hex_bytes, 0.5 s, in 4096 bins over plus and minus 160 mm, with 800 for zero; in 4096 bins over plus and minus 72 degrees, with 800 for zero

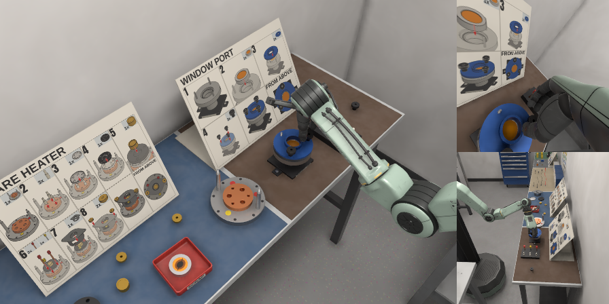R 222 905 855, 1 100 0, 44 0 90, 36, tips 19 28 148, 31 83 150, 9 84 150, -13 48 79. Camera 1899, 0 76 65, 100 0 0

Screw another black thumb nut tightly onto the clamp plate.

744993801800800800B3880680E805800800800800800800800800800
